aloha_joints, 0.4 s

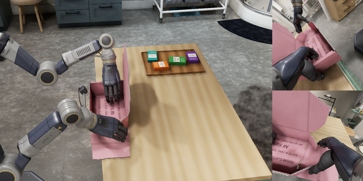R joints 30 33 -33 100 27 -84 31, 556 -159 904, 7 41 -91, 99 -17 0, 94, tips 14 -8 124, 21 101 125, 4 101 125, -12 102 122, -28 101 104. L joints -6 54 12 58 27 -109 -84, 573 100 879, 5 3 -100, 3 100 3, 64, tips 16 -7 124, 21 -86 126, 4 -87 125, -12 -87 121, -27 -86 110. Torso joints 533. Base. Camera 524 -1054 1783, 12 79 -61, 99 -14 1
[-0.111, 0.946, 0.215, 1.016, 0.472, -1.902, -1.472, 0.67, 0.016, -0.007, 0.124, 0.021, -0.086, 0.126, 0.004, -0.087, 0.125, -0.012, -0.087, 0.121, -0.027, -0.086, 0.110, 0.518, 0.576, -0.570, 1.744, 0.468, -1.459, 0.548, 0.98, 0.014, -0.008, 0.124, 0.021, 0.101, 0.125, 0.004, 0.101, 0.125, -0.012, 0.102, 0.122, -0.028, 0.101, 0.104, 0.533, 0.000, 0.000, 0.000]

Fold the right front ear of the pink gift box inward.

[-0.117, 0.931, 0.201, 1.011, 0.449, -1.878, -1.475, 0.71, 0.015, -0.007, 0.124, 0.020, -0.094, 0.126, 0.005, -0.087, 0.125, -0.012, -0.087, 0.121, -0.028, -0.089, 0.109, 0.497, 0.607, -0.598, 1.703, 0.541, -1.419, 0.490, 0.98, 0.016, -0.007, 0.125, 0.021, 0.101, 0.125, 0.004, 0.101, 0.125, -0.012, 0.102, 0.122, -0.028, 0.101, 0.104, 0.532, 0.000, 0.000, 0.000]
